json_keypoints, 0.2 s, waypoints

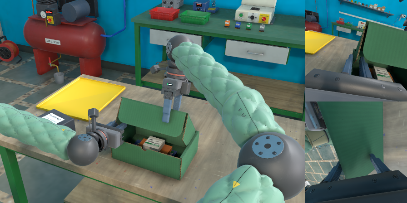R 852 -150 176, -30 0 -95, 95 1 -30, 80. L 819 18 115, 98 0 -17, 0 -100 0, 20. Base. Camera 54 -450 707, 79 36 -49, 42 -91 1
{"right": {"points": [888.8, -149.9, 290.7, 804.6, -150.8, 191.6, 900.1, -149.8, 161.2]}, "left": {"points": [701.3, 17.7, 136.2, 819.5, -2.2, 115.4, 819.4, 37.9, 115.3]}, "base": [0.0, 0.0, 0.000]}

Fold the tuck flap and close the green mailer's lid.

{"right": {"points": [887.7, -151.1, 288.5, 805.5, -151.4, 187.9, 900.9, -151.5, 159.2]}, "left": {"points": [656.8, 24.1, 144.4, 774.9, 4.3, 123.3, 774.8, 44.4, 123.3]}, "base": [0.0, -0.1, 0.000]}
